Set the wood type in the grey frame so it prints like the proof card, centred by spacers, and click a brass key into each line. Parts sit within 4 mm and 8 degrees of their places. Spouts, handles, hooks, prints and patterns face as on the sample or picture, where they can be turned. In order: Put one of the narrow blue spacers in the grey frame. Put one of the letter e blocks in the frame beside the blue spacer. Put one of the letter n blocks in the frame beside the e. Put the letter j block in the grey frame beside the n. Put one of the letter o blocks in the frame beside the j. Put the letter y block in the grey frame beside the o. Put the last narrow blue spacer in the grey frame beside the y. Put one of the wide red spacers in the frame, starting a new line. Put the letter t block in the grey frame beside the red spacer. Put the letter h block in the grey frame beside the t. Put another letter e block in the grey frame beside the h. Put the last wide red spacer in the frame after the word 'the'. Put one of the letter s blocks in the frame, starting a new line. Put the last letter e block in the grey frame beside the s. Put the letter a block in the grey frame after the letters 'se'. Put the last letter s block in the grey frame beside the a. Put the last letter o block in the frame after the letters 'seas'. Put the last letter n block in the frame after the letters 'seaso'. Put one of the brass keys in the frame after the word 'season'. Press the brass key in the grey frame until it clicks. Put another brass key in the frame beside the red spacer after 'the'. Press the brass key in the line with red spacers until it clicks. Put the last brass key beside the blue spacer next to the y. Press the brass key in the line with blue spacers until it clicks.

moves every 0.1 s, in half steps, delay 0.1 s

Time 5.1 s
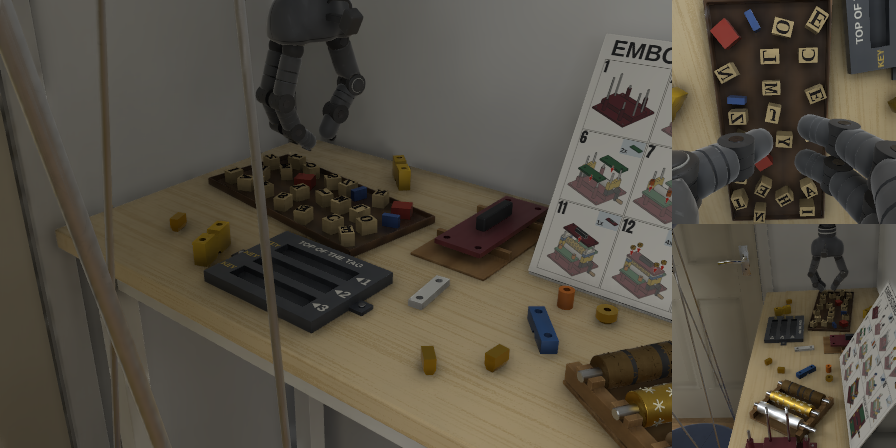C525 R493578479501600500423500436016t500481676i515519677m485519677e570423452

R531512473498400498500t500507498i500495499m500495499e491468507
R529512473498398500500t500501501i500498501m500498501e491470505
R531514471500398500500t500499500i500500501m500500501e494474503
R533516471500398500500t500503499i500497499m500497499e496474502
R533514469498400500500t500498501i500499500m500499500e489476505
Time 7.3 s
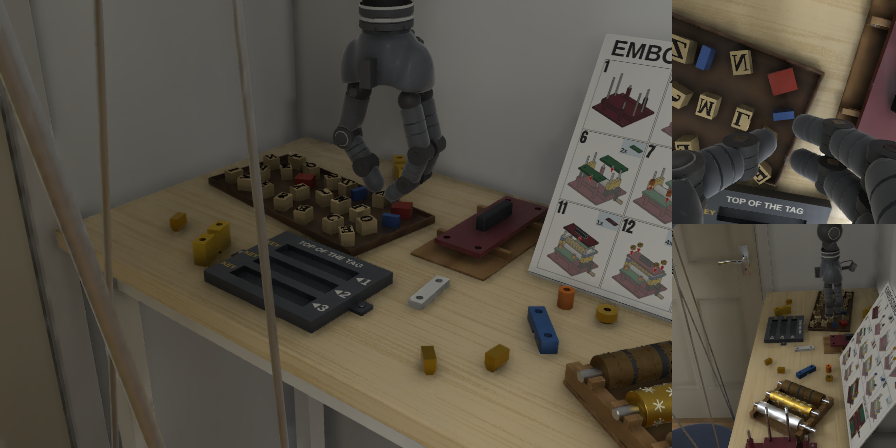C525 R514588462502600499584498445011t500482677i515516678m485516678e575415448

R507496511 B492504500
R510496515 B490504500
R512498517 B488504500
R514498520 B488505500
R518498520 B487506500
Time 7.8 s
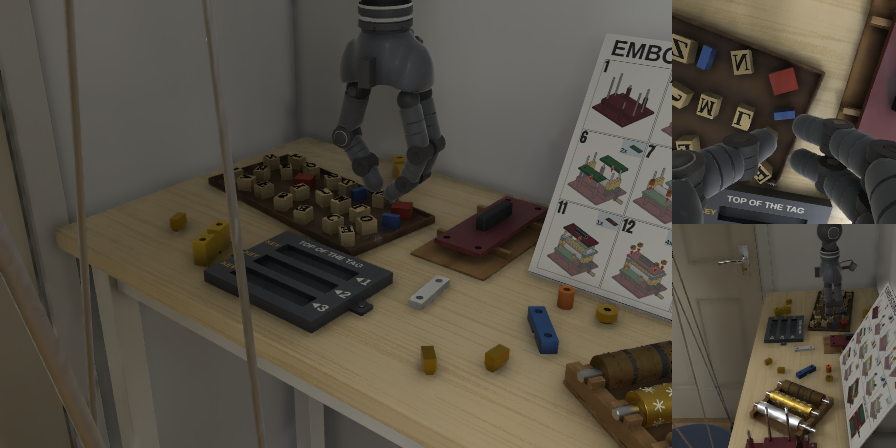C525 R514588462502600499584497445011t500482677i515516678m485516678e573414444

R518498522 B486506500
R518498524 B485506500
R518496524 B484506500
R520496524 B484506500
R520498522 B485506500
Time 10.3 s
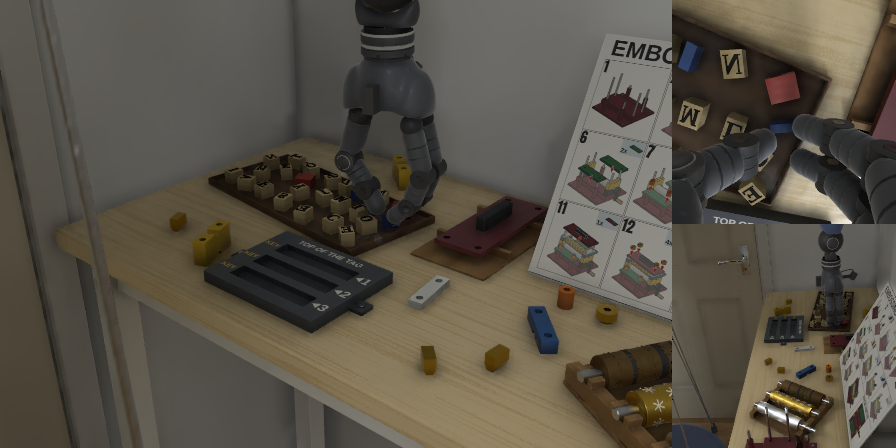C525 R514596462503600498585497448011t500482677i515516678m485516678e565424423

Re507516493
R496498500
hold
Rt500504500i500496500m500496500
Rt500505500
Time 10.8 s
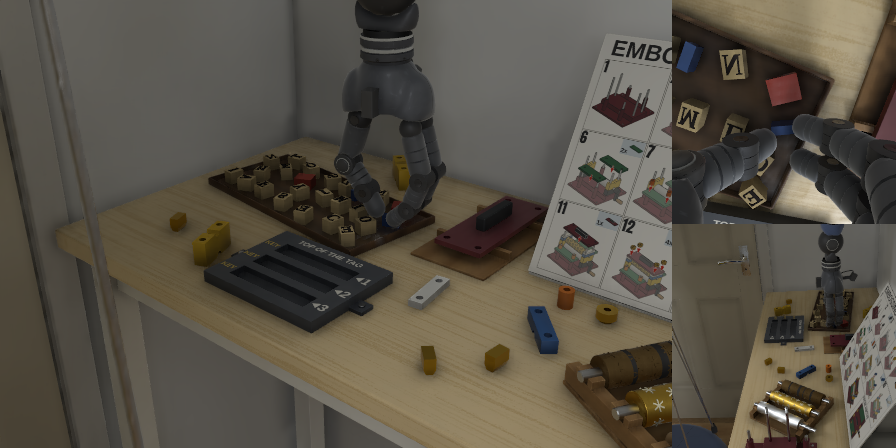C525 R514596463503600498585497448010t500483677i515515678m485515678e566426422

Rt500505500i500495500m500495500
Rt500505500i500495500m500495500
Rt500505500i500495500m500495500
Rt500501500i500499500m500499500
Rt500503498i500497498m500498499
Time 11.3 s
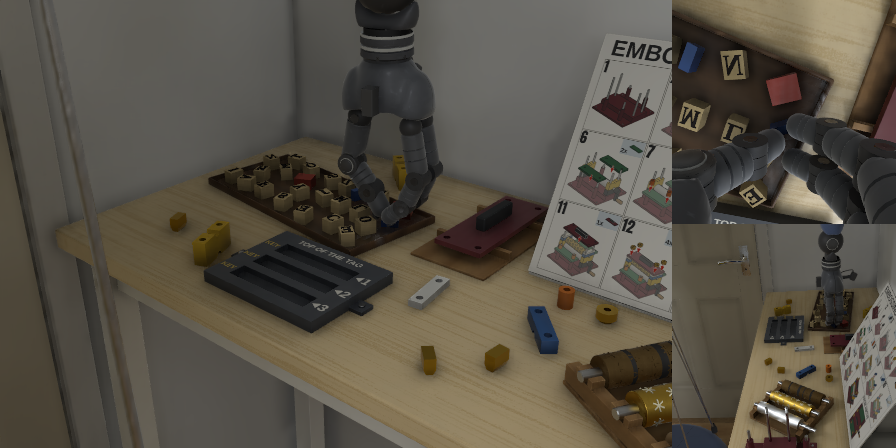C525 R514596463503600499585497448000t500489677i515511679m485509678e566426422

Rt500507496i500494497m500496498
Rt500510495i500492496m500494497
hold
Rt500509496
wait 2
R498496498e507508495
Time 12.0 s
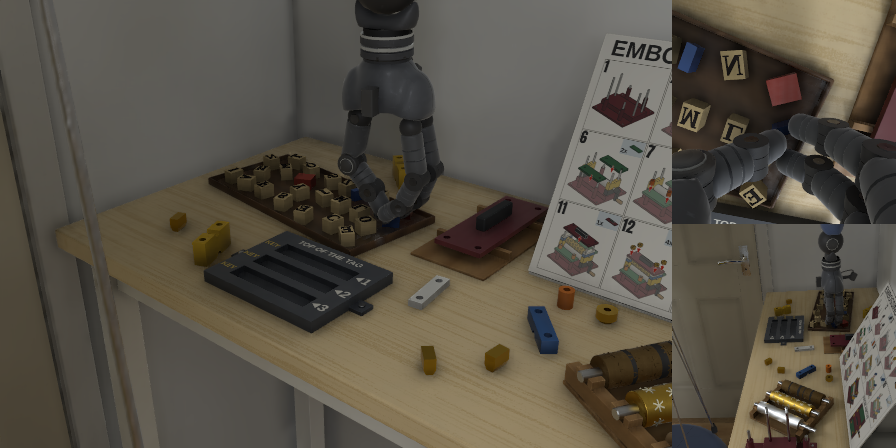C525 R514596463503600498585497448000t500490676i515513678m485505676e566426422

R498488498e515510488
R498470500e527512477
R498452500500504500500e538506468
R492450485502526500500e551532451
R485458470502550500500e556552442
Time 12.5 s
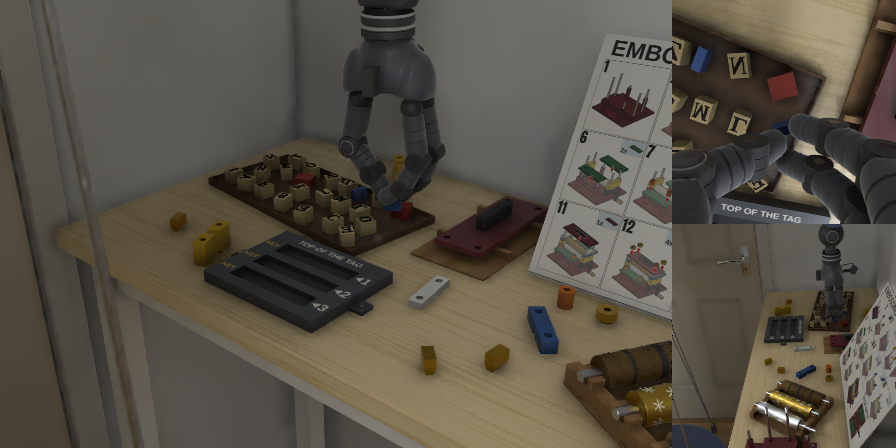C525 R514588461502600499581497442000t500491676i515513679m485505676e575429414

R482464460502572500500
R477474453500584500500
R473482451500590500500
R475486453500590500500e521528472
R479486456500590500500e519524474
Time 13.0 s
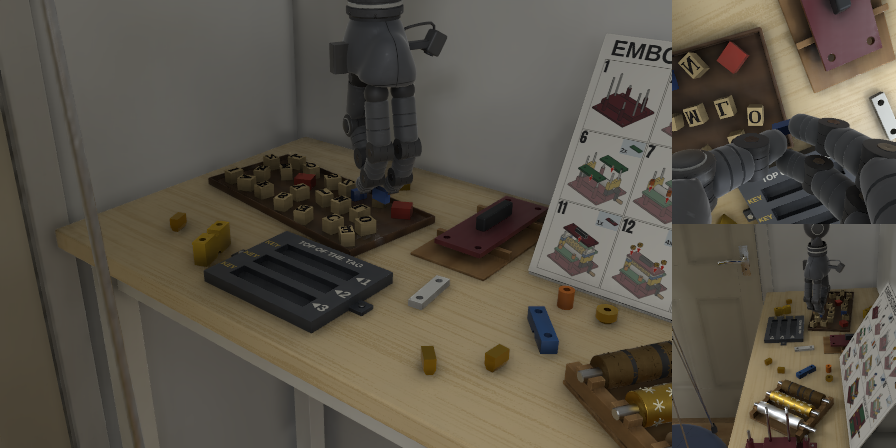C525 R509582451501600499528499404000t500491676i515513679m485505676e583436405

R477486455500590500500e519528472
R479486456500590500500e519526472
R475486453500590502500e517522474
R475486453500584502500
R477486455500570500500
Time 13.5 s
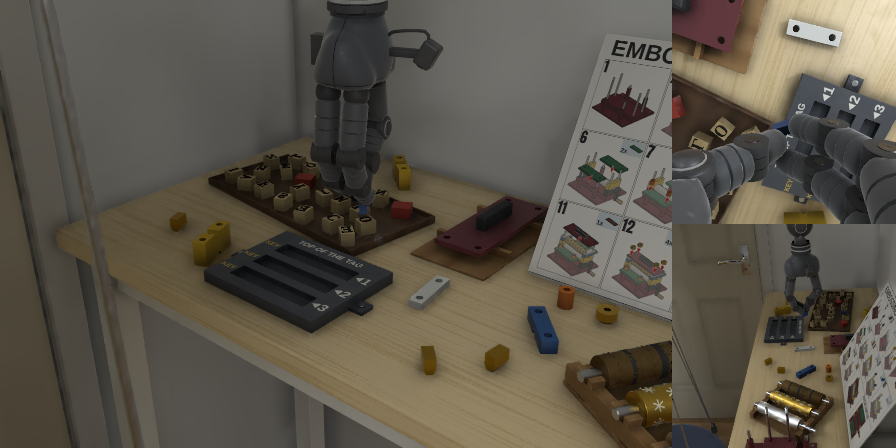C525 R503579438500600500443500418000t500491676i515513679m485505676e589443397

R480490460498552500500
R485490472500532500500
R492494483500518500500
hold
hold
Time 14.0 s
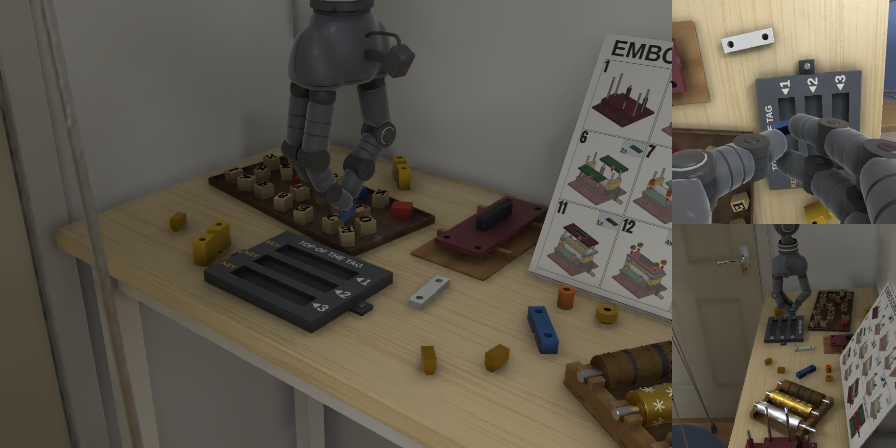C525 R500577432500600500422500437000t500491676i515513679m485505676e590446394

hold
R496510498
R496526498500502500500
R498540496500504500500
R498544496500504500500e496524496
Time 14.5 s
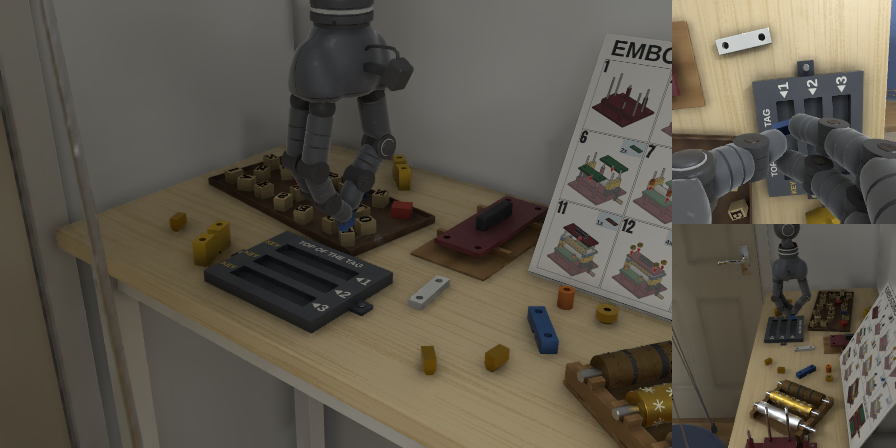C525 R500583432500600500421499438000t500491676i515513679m485505676e589449394

R498534496
R498518498
R496506500
hold
hold
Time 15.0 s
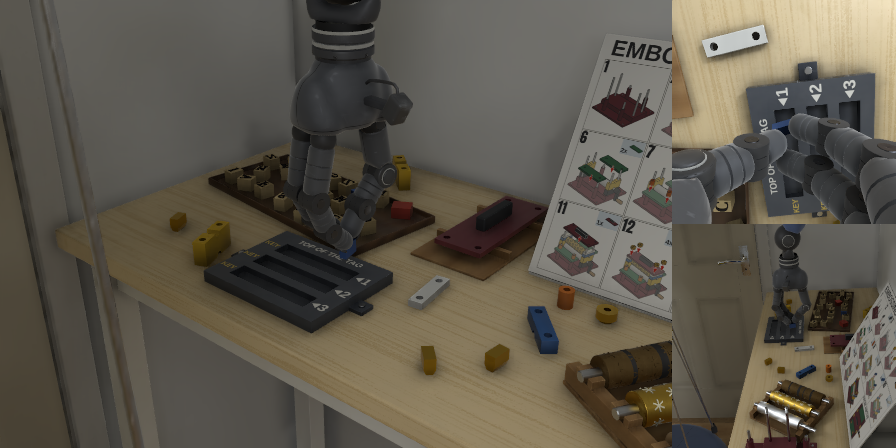C525 R500588431500600499421499439000t500491676i515513679m485505676e588452394

hold
R502506498500518504500
R506514499499534506500
R506518497500526504500
R500514498
R496510500
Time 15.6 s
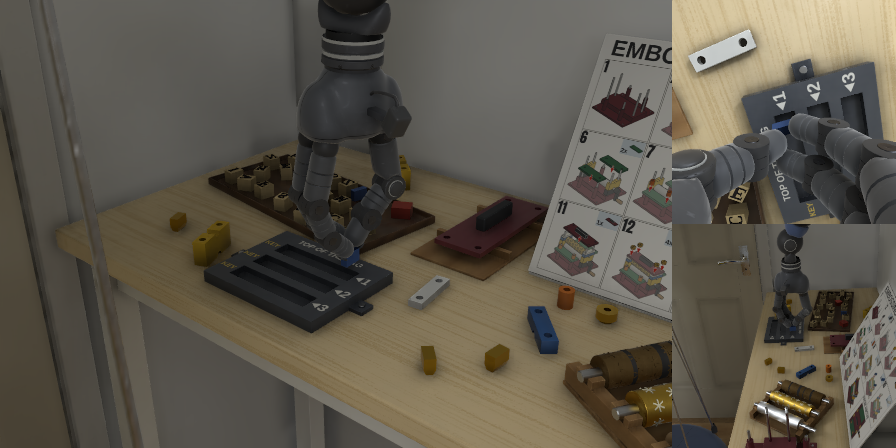C525 R501591431497600499412497452000t500491676i515513679m485505676e590455390

R496506498
R496504496
R497502494
R496502496
R500502496
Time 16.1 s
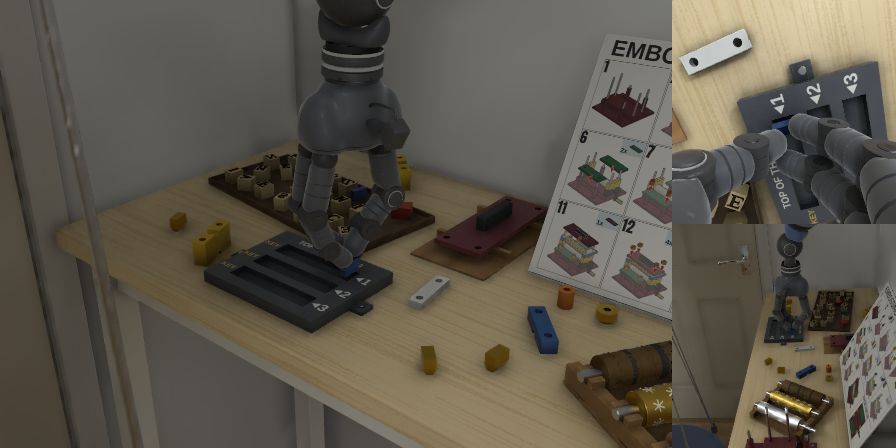C525 R501593431497600500412497452000t500491676i515513679m485505676e590456390

R500504498
R500506498
hold
hold
hold
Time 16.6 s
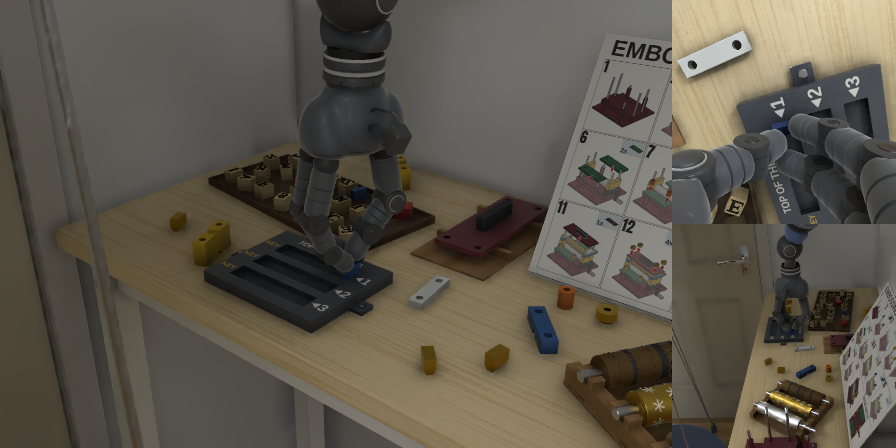C525 R501595430497600500412497452000t500491676i515513678m485505676e590457390

hold
Rm500499499
Rt500504497i500493497m500502500
Rt500497500i500499499m500507502
Rt500492501i500502500m500510503
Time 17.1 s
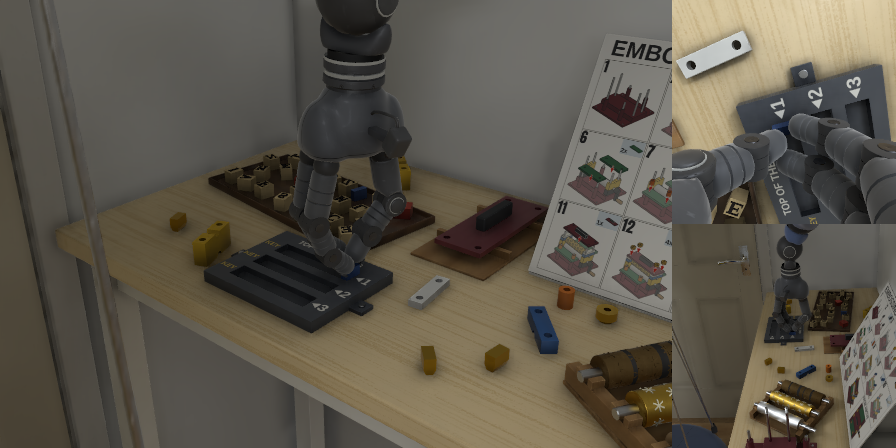C525 R501595430497600500412497452000t500491675i515513678m485505676e590457390

Rt500492501i500504500m500509502
Rt500495501
R498496500i500502500
R498490500
R498482502
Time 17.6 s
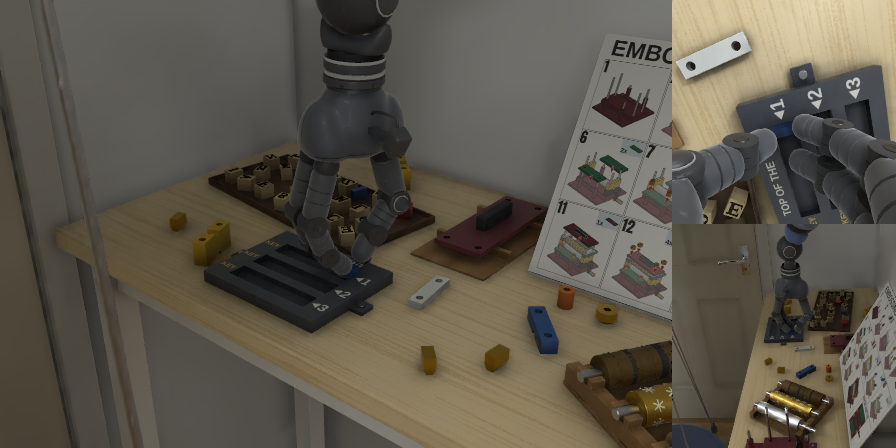C525 R501595430497600500412497452011t500483676i515516678m485516678e590457390

R493476511500498500500
R487474527500494500500e489478525
R476478552500486498500e471480547
R468484577500478498500
R458492590498470498500
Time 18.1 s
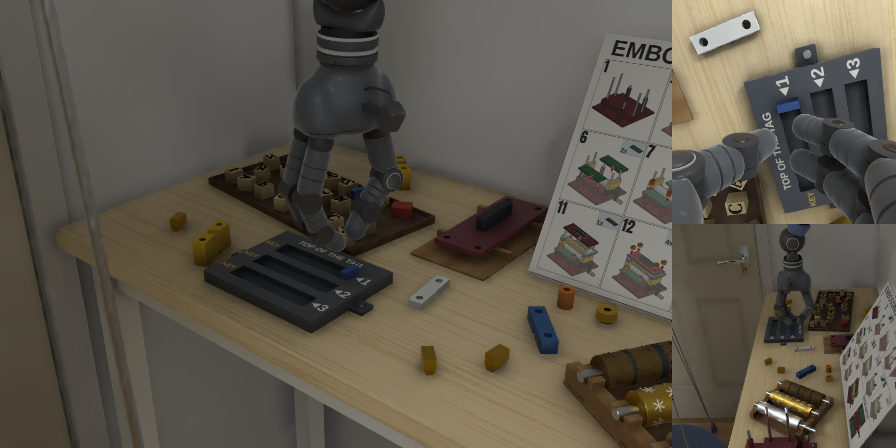C525 R498590439497600500416497446011t500483677i515516678m485516678e584453398

R458496598498466498500
R458496598500468498500
R460494590500470500500
R466496575500476500500e446490551
R474496558502484498500
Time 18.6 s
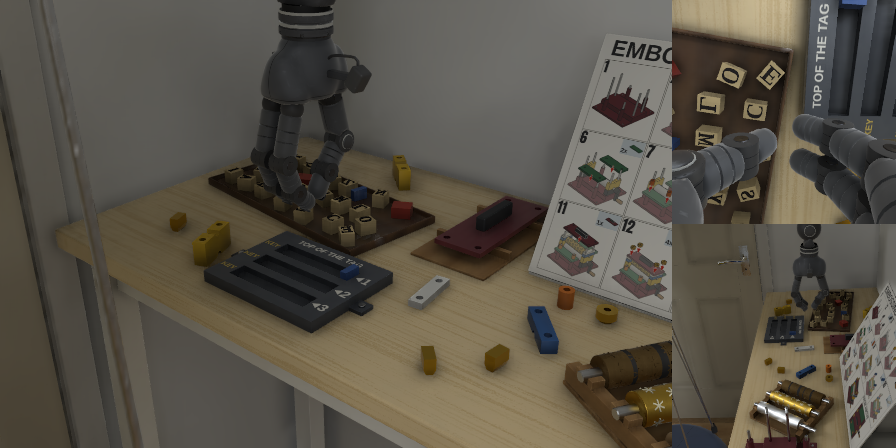C525 R488589464498600497435496424011t500483677i515516678m485516678e567451416

R484496539502492498500
R490496521
R495498508
hold
hold
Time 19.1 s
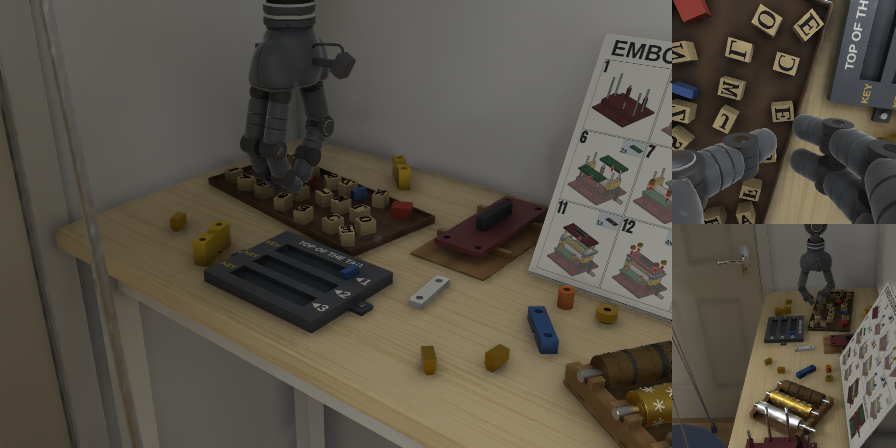C525 R485589471499600497439497421011t500483677i515516678m485516678e563450419

hold
R500506496500498500500
R505514494
R507520495
R504518496
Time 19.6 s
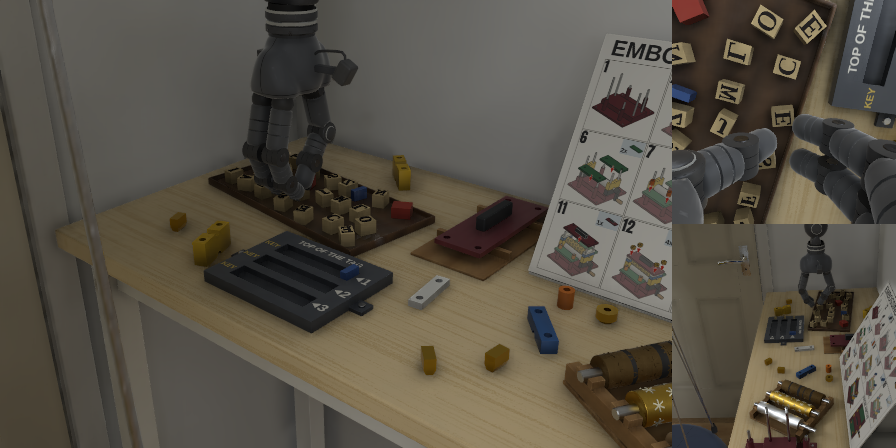C525 R486592471499600497439497421011t500483677i515516678m485516678e563452419

R500516496
R498514496
R496510498
R496504498t500504500i500496500m500496500
R498500500t500505500i500495500m500495500
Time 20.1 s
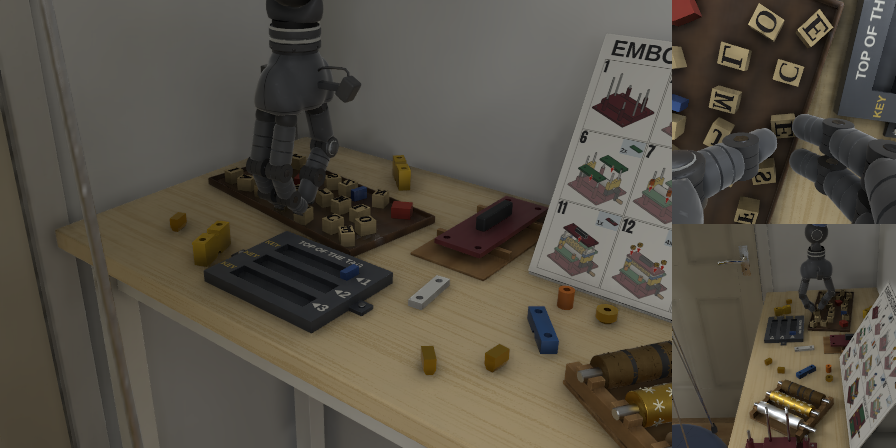C525 R486596470499600497439497421009t500483677i515515678m485515678e563454418

Rt500505500i500495500m500495500
Rt500505500i500495500m500495500
Rt500505500i500500499m500495500
Rt500503499i500497499m500498499
Rt500505497i500494498m500497498
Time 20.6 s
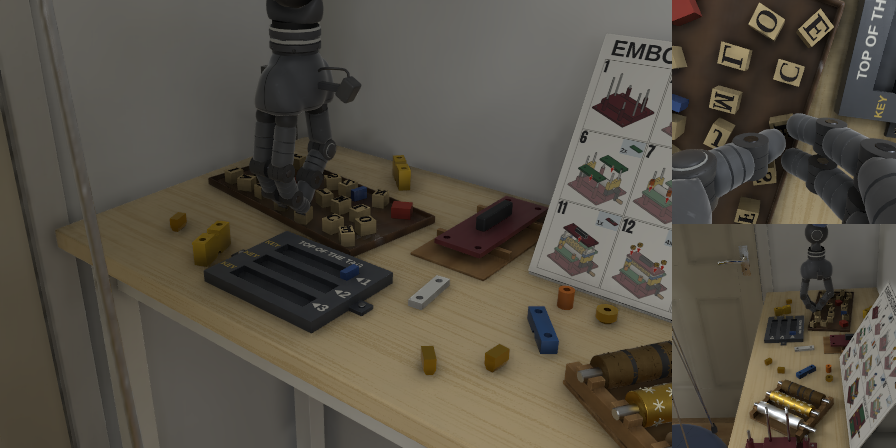C525 R487596470499600497439497421000t500490677i515512678m485508678e563454418

Rt500508495i500491496m500495496
Ri500491496m500496498
R498494498
R498488498
R498470498t500507497
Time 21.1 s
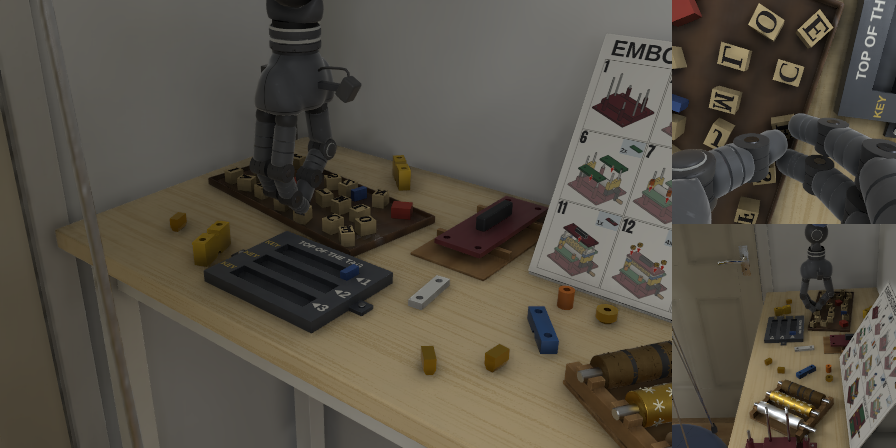C525 R487595470499600497439497421000t500491675i515513679m485505676e563454418

R499456494
R505454474500504500500e525472489
R513462449500508500500
R522476420502516498500
R529490396502522498500
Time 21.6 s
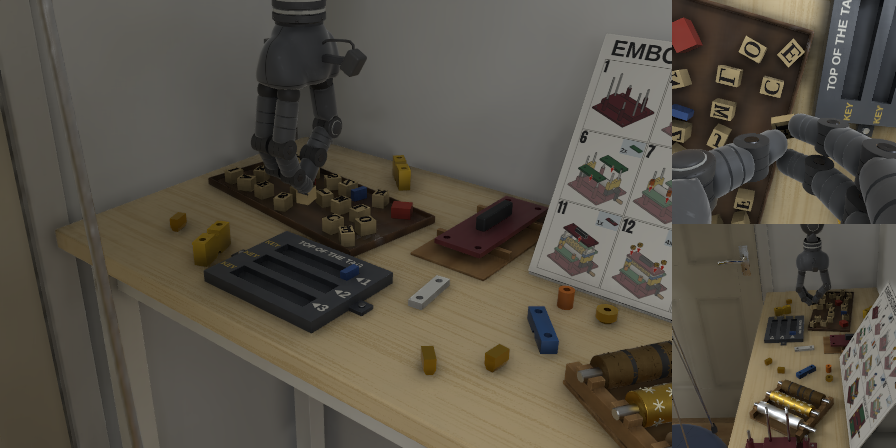C525 R489586463499600498436498423000t500491675i515513679m485505676e569449415

R532498389500524500500
R529498396500524500500e555508439
R523502414500518498500e543506450
R515506433498512500500e532506461
R508510459498506500500
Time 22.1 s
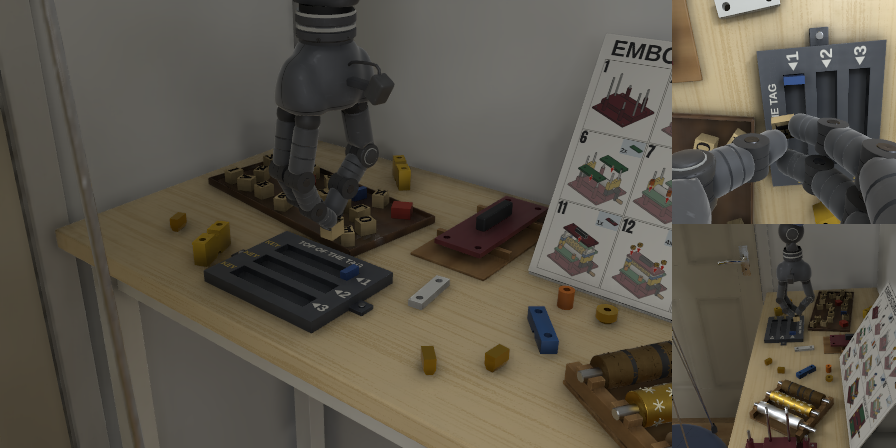C525 R497586436499600500422499438000t500491675i515513679m485505676e585451398

R504510480500504500500
hold
R500500498498500500500
hold
hold
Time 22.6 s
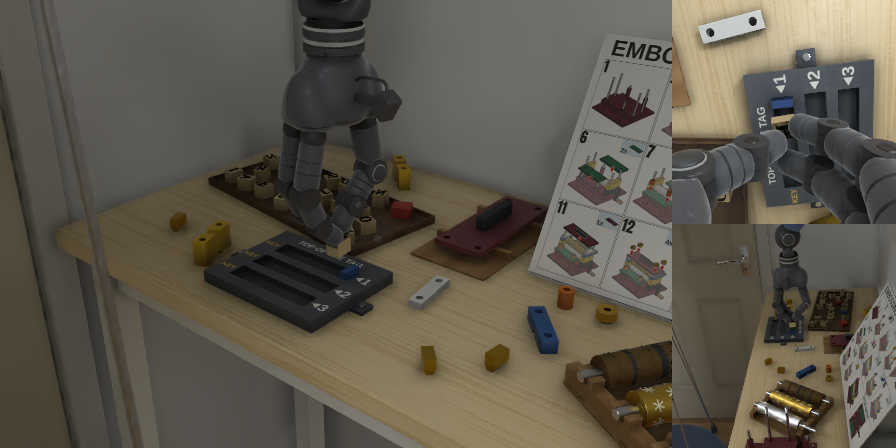C525 R498588433499600499421499439000t500491675i515513679m485505676e586452397

R500506498502504502500
R504514498502508504500
R506518497
R500514498
R496512498
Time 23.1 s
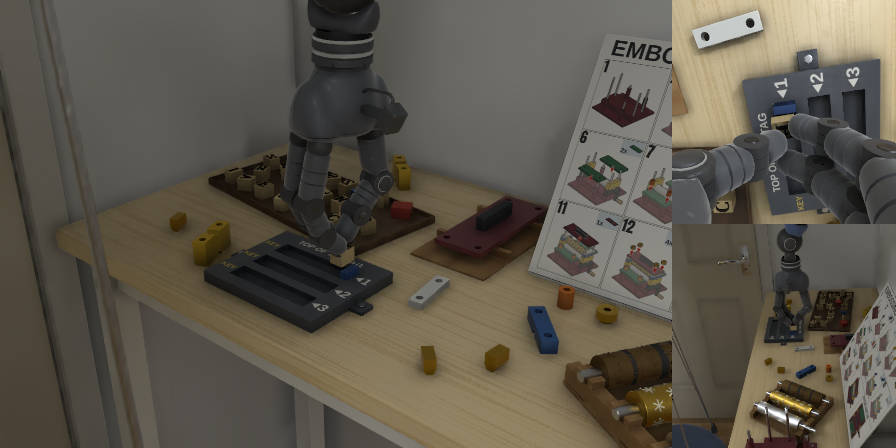C525 R499591433497600500419498442000t500491675i515513679m485505676e588454394

R496506498
R496502496
R494500495
R496502496
R500504498
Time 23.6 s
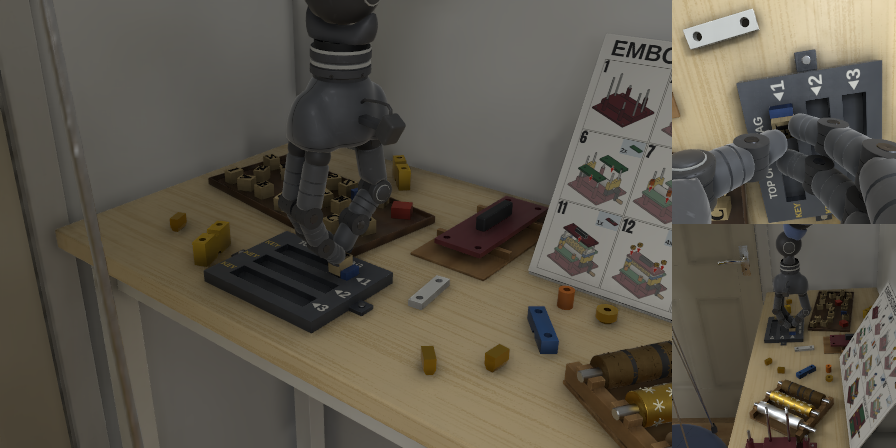C525 R498593432497600500419498442000t500491675i515513679m485505676e587455394

R502506498
R500506498
hold
R498498498
hold
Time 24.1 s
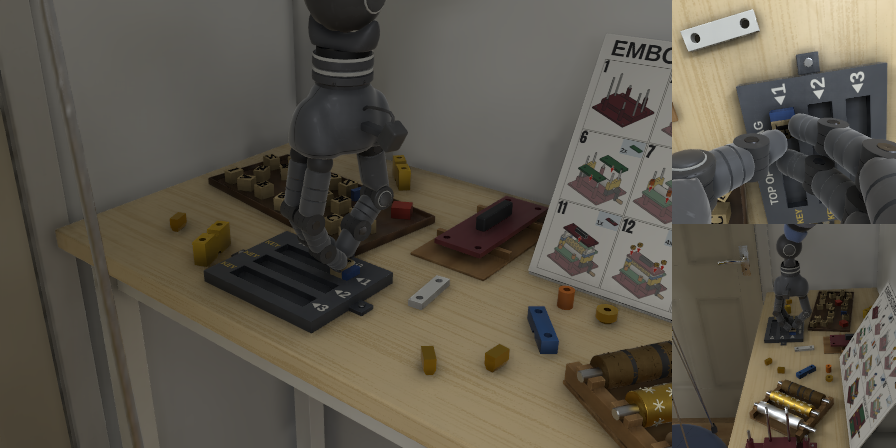C525 R499595432497600500419498442000t500491675i515513679m485505676e587456393

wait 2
Rt500504498i500493497m500501500
Rt500498499i500498498m500505501
Rt500494501i500501499m500509502
Rt500493501i500502500m500508502
hold
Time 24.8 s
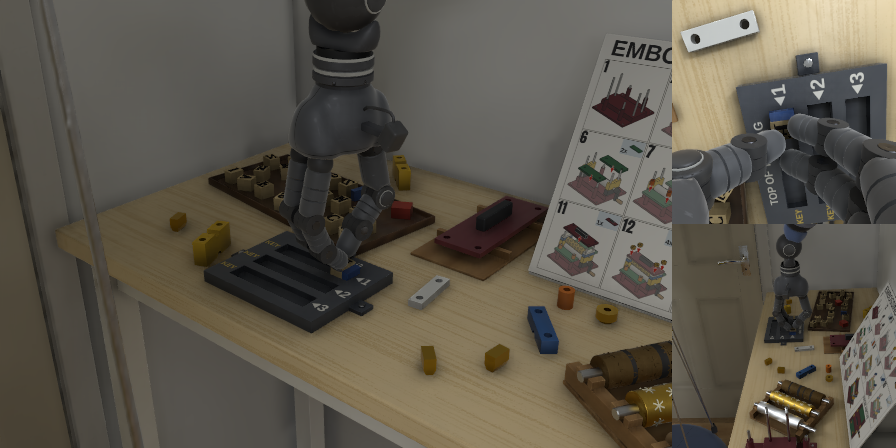C525 R499595432497600500419498442002t500487676i515512677m485511677e587456393

Rt500496501i500503501m500504501
R498490500i500502500
R498482502t500499500
R501476514500498500500
R505476533500494500500
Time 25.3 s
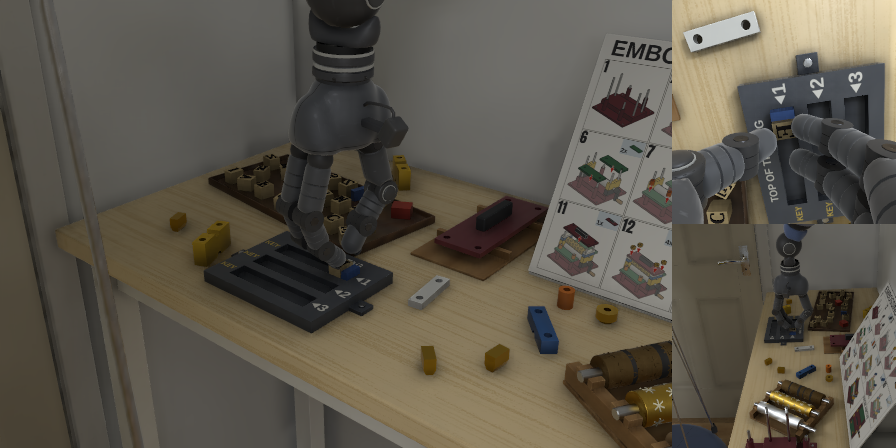C525 R499592433497600500419498441011t500482677i515515678m485516678e588455394

R513482564500488500500e490476523
R519488590500480498500e478476536
R523492611498474498500e467478547
R524496619498470498500e460480552
R524496617500470498500e456480554
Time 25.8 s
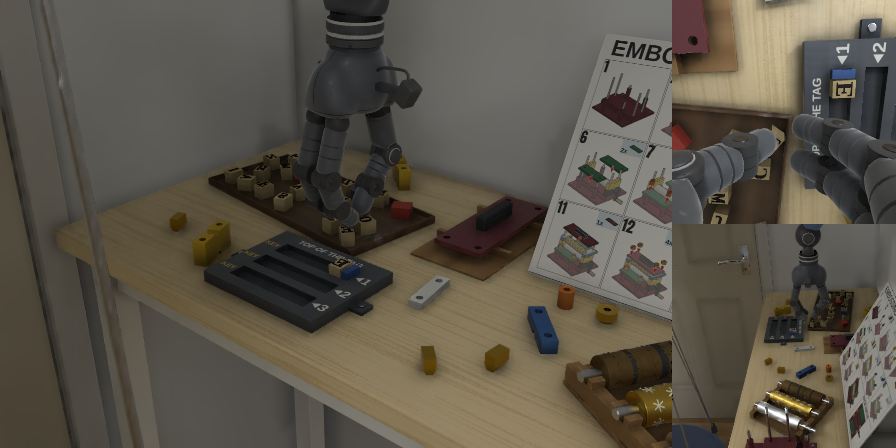C525 R504589455497600498430497429011t500482676i515516678m485516678e581449404

R522494613502472498500
R518494594502478498500
R514496574500486498500
R509496547500492498500
R503496526
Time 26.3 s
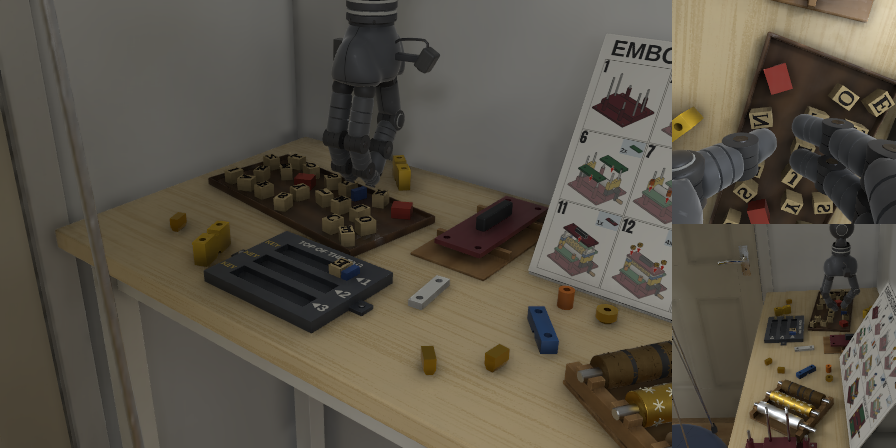C525 R509589480498600497445497416011t500482676i515516678m485516678e571446414

R501498510
hold
hold
hold
R502506496502498500500
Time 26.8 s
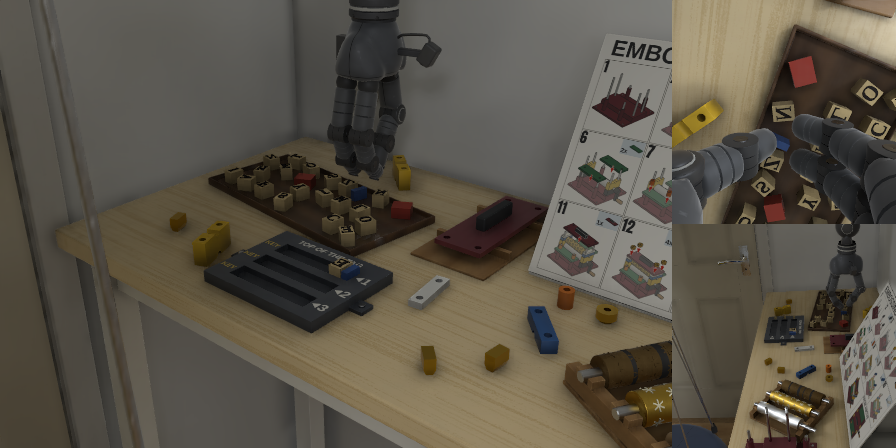C525 R510589482499600497446497416011t500482676i515516678m485516678e570446415

R505514494
R505518492
R502516496
R500516498
R498514498
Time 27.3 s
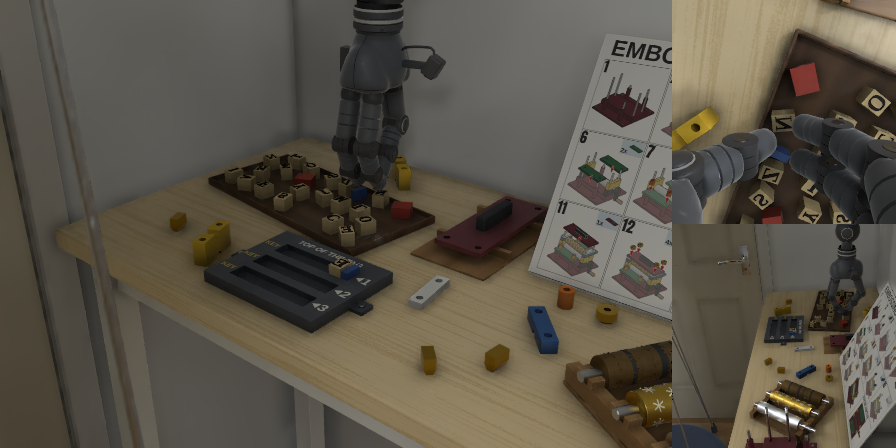C525 R511593481499600498447498415011t500482676i515516678m485516678e571449414

R498510498
R498504498
hold
Rt500504500i500496500m500495500
Ri500495500
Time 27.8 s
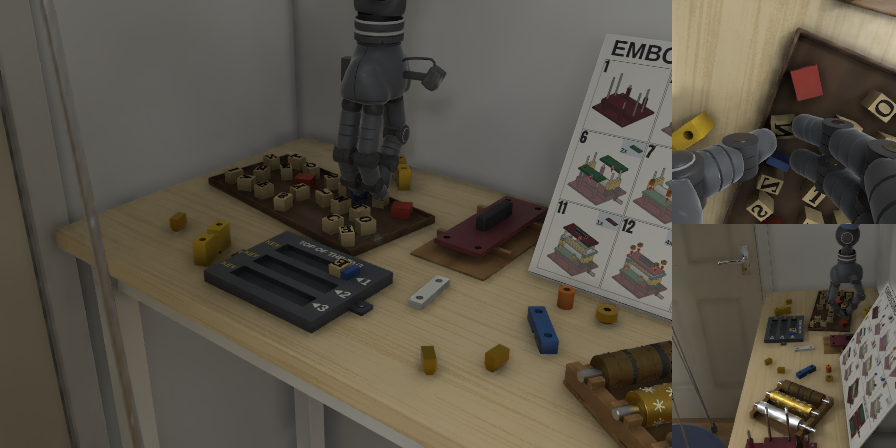C525 R511596481499600498447498415011t500482676i515516678m485516678e570450414

Rt500504500m500494500
Rt500505500i500495500m500494500
Ri500495500
Rt500505500i500500499
Rt500502498i500497498m500498498
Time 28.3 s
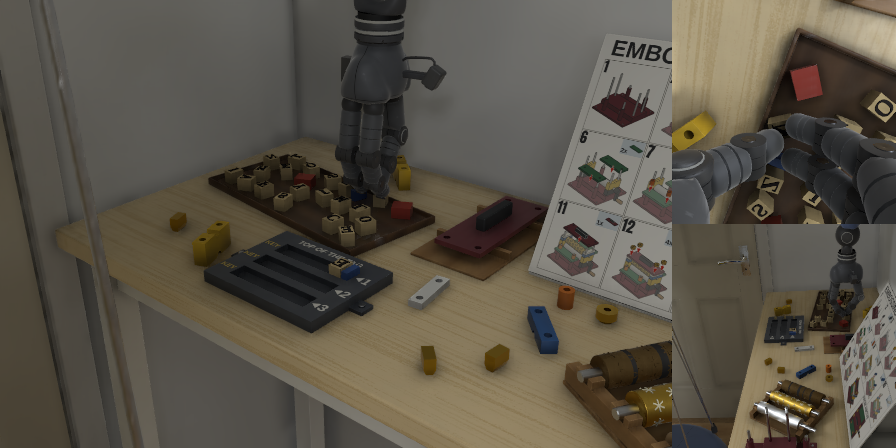C525 R511595481499600498447498415000t500489677i515510679m485508678e570450414

Rt500506497i500494497m500495497
Rt500508495i500490496m500493496
R498496500m500495498
R498488500
R498470500
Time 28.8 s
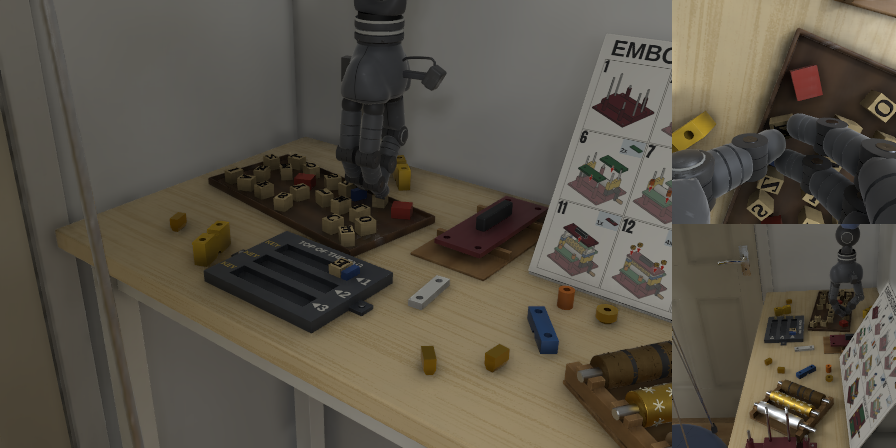C525 R511595481499600498447498415000t500490675i515512678m485503676e571449414

R496454496e508470503
R488454477500504500500e515472495
R481462454500508500500
R472478425500516500500
R464488404500522498500
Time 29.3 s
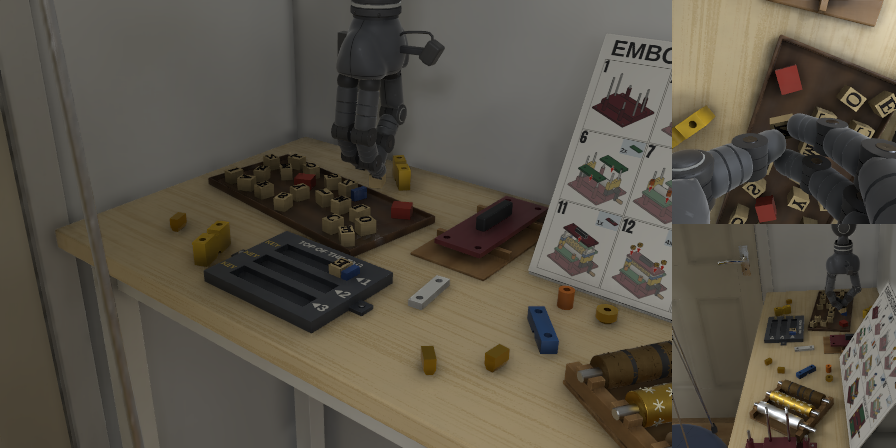C525 R509587477499600499444498417000t500490675i515512678m485503676e575444412

R459496393500524498500
R459498393500526500500e525516468
R460498397500526500500
R464500404498522500500
R468504418498516500500
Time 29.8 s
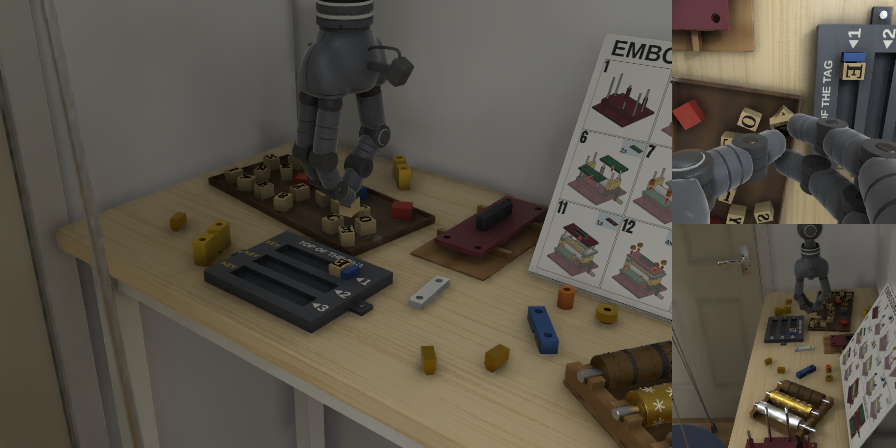C525 R499585448500600501426500433000t500490675i515512678m485503676e583449402

R476506439498512500500
R484508460500508500500
R490510479
hold
R498500498498500500500
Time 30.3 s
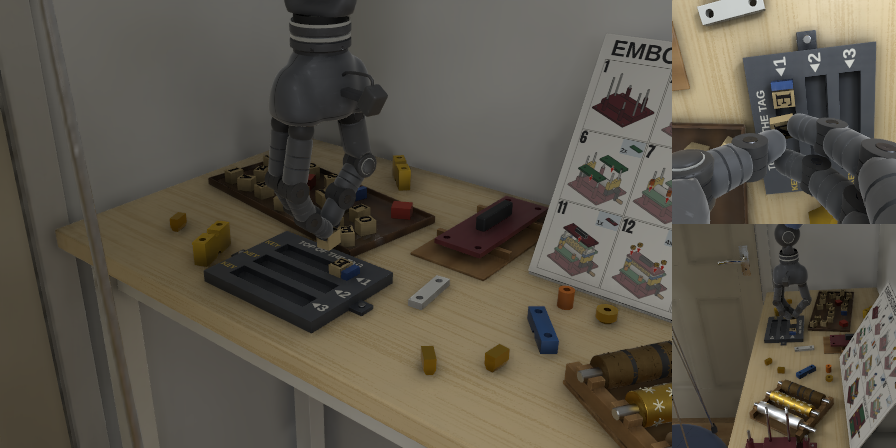C525 R495588436500600501421500439000t500490675i515512678m485503676e584453399

hold
hold
R500506498502510504500
R504514498503518506500
R504516496504514504500
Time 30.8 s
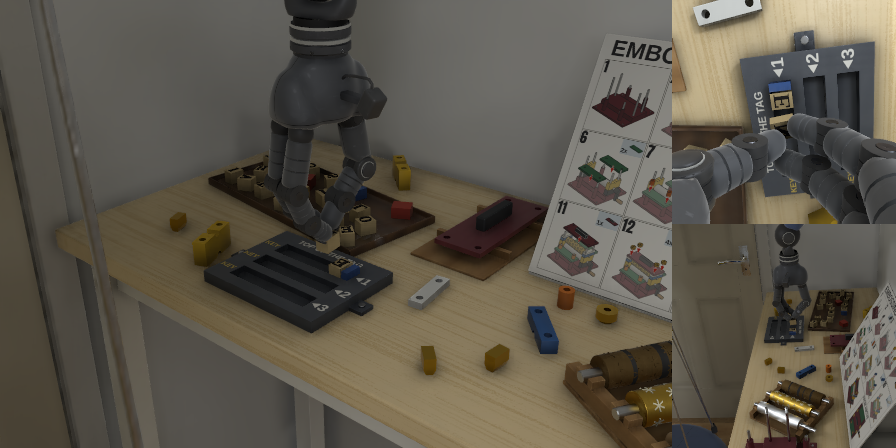C525 R495589436498600500418499443000t500490675i515512678m485503676e585455396

R500514496e505506490
R498510498
R496506500
R494504497
R494502495
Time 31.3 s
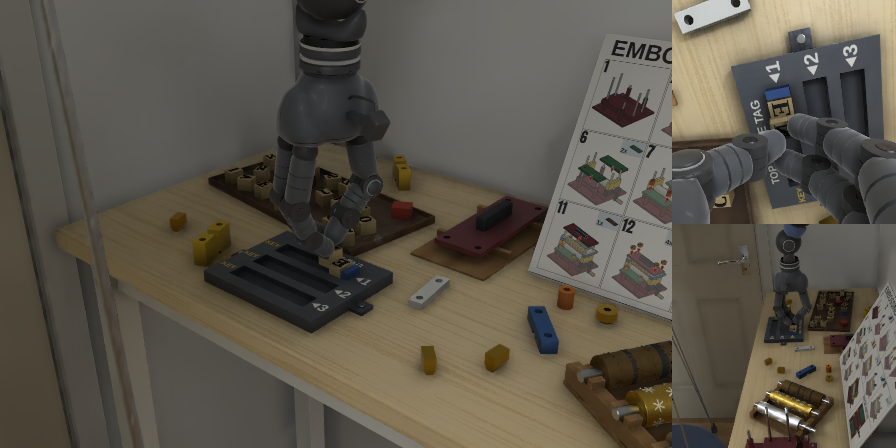C525 R496593436497600502416498446000t500490675i515512678m485503676e585456396

R499502494
R500504496
R500504498
R500504498
hold
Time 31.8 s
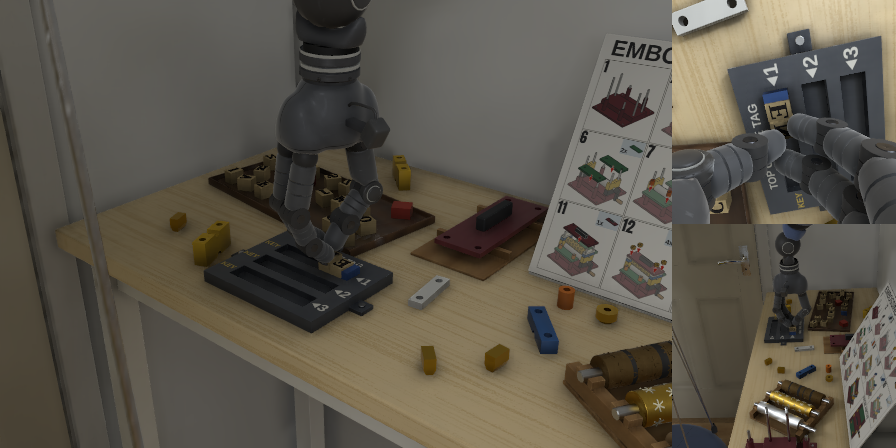C525 R496594435497600502416498446000t500490675i515512678m485503676e585457395

R498500498
hold
hold
Rt500508497i500490496
Rt500505498i500493497m500501500
Rt500499500i500498499m500507502
